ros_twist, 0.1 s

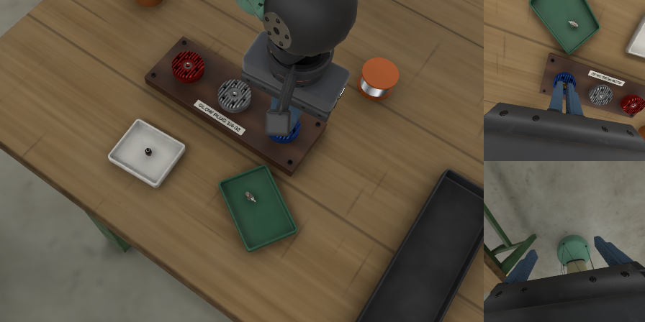R 642 3 236, 0 0 -100, 0 -100 0, 110. L 722 737 49, 0 0 -100, -98 -18 0, 8. Camera 873 446 619, -25 33 -91, 76 65 3

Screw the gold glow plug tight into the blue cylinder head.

right_twist: {linear: {x: 0.000, y: 0.000, z: 0.000}, angular: {x: 0.00, y: 0.00, z: 0.00}}
right_gripper: {position: 0.110}
left_twist: {linear: {x: 0.000, y: 0.000, z: 0.000}, angular: {x: -0.02, y: -0.02, z: -2.02}}
left_gripper: {position: 0.000}
